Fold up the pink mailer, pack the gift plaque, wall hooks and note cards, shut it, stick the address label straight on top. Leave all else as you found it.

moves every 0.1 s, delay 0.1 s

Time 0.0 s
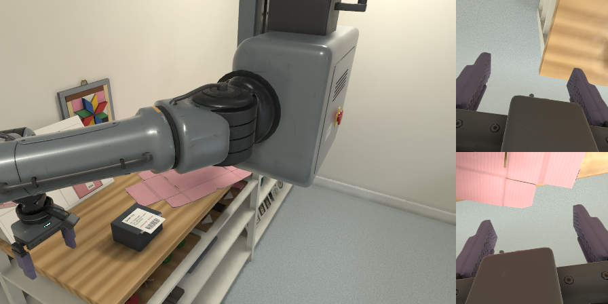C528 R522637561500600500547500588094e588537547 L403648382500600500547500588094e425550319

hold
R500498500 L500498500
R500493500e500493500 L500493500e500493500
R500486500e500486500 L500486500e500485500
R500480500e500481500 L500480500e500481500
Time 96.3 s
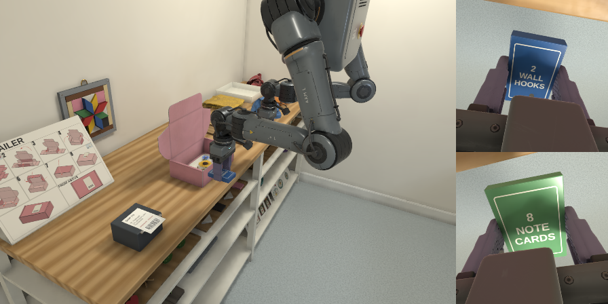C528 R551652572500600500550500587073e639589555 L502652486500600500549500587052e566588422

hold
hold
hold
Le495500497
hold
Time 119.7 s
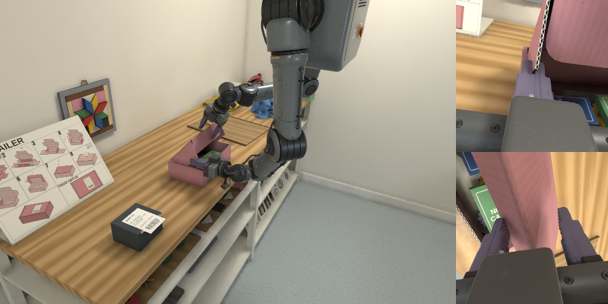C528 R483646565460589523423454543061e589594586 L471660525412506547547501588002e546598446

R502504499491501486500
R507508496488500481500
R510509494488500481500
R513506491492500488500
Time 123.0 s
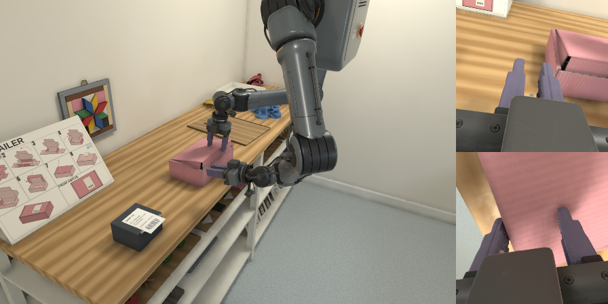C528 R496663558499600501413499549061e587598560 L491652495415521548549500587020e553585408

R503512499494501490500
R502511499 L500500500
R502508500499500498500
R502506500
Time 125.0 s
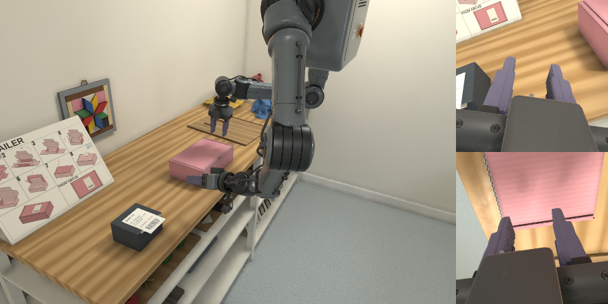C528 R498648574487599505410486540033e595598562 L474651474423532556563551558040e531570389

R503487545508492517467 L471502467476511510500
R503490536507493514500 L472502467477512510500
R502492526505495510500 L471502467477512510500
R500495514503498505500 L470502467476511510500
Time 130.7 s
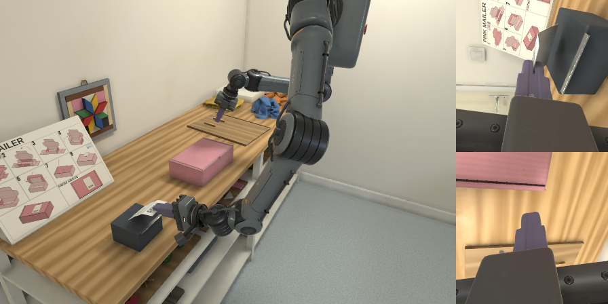C528 R495643590463593506409463515000e605598579 L454648441412518543516598492000e542567394

L519490547500501501500
L519497549500501501500
L519500550e503515513
L519500550501501500500
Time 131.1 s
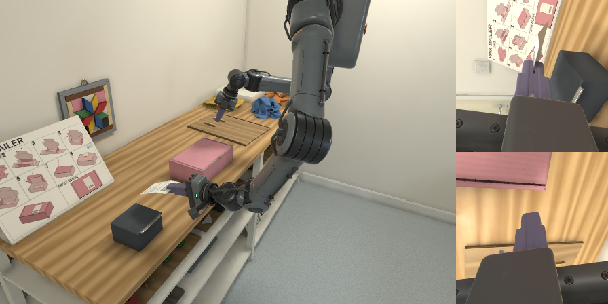C528 R496643590463593507409463515000e605598580 L461645460412518544516598492000e543569395

L518500549
L519500549500501500500
L519500550500502500500
L518500550
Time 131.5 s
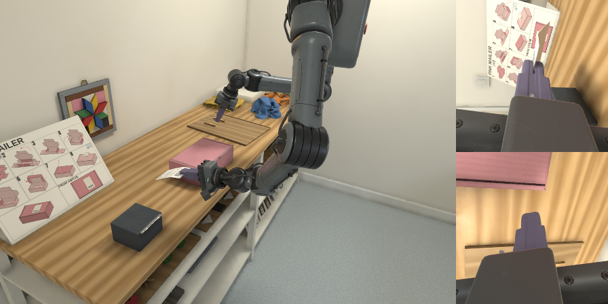C528 R496643590463593507409463515000e605598580 L470646485413517545516598492000e546579405

L519500550500501500500
L520500549
L519500549500501500500
L519500549
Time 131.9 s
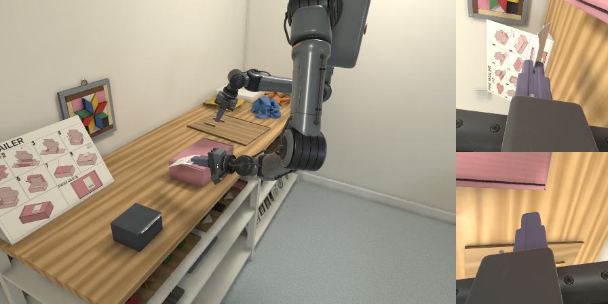C528 R496643590463593507409463515000e605598580 L476646505413517546515598492000e549586414

L519500550500501500500e507517535
L519500550e506515537
L519500549500501500500
L519500549
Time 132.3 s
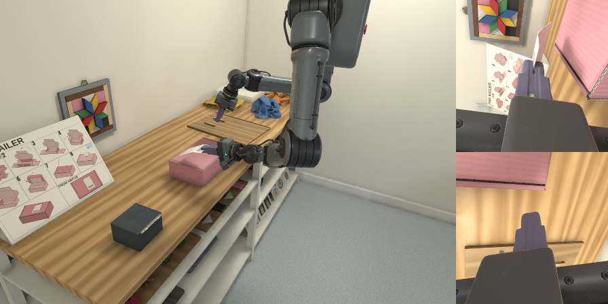C528 R495643590463593507409463515000e605598580 L485645530414517547515599492000e553595434

L519500549
L518500548500501500500
L515500539
L511500527
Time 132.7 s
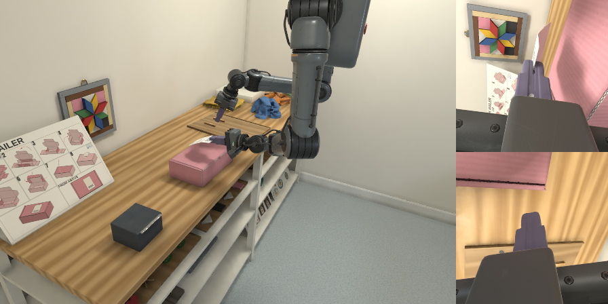C528 R496643591463593507409463515000e605598580 L491645551414517548515599492000e558598452

L506500514
hold
hold
hold
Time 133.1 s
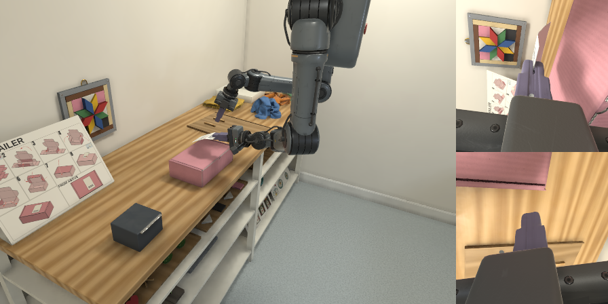C528 R495643590463593507409463515000e605598580 L493645554414517548515599491000e559598456

hold
hold
L499500499
L499500498
hold
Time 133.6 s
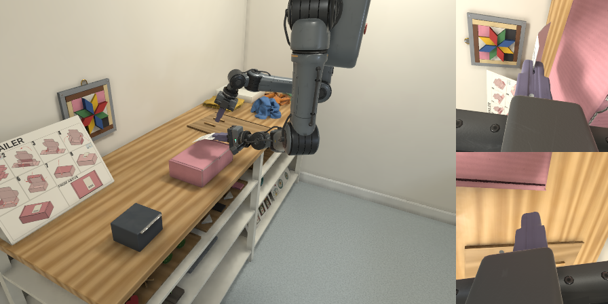C528 R496643590463593507409463515000e605598580 L493646554414517548515599491000e559598456

hold
hold
R487508487 L498516502
R475517474 L496531503
R470519471 L496529502
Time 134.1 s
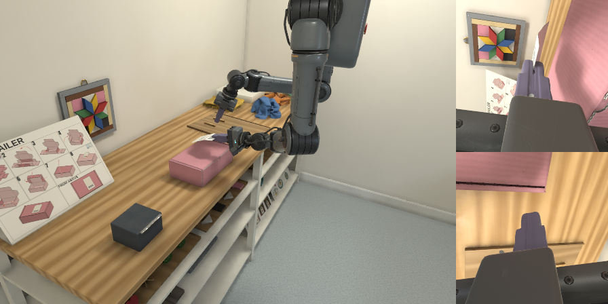C528 R492646586463593506408463515000e600598584 L492651554414517548515599491000e559598460

R471519471 L499523501
R472520470 L501519500
R473521471 L500514500
R479524474 L500508499
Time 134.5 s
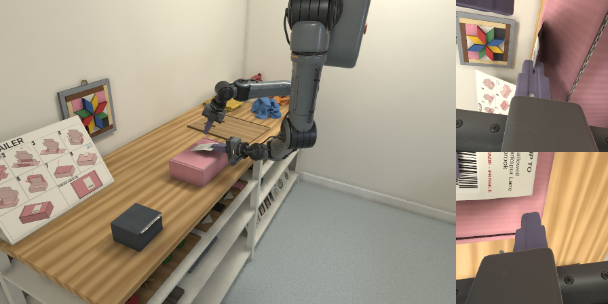C528 R480655573463593507408463515000e586596586 L492660555414517548515599492000e559598467

R485527478
R493524487499500500500
R499518494
R501510499
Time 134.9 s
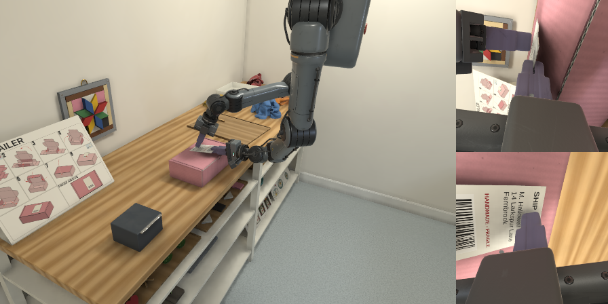C528 R474665565463593506408463516000e580596584 L491661554414517548515599491000e559598467

hold
hold
hold
L500500500500501500514
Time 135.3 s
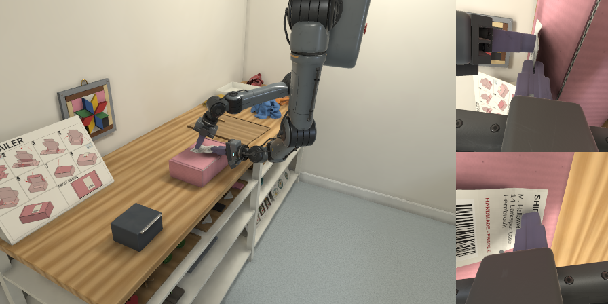C528 R474665565463593506409463516000e580596584 L491662554414517548515599491000e559598468

hold
hold
hold
hold
